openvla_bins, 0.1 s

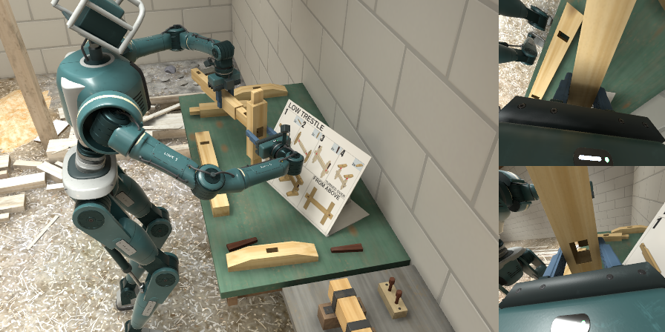R 27 -120 1764, -53 -54 66, 85 -33 42, 56. L -89 -234 1918, 0 79 61, 85 -33 41, 36. Base. Camera 1220, 0 -79 -61

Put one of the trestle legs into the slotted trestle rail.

126 126 131 128 129 129 106 128 128 128 128 128 128 0 128 128 128
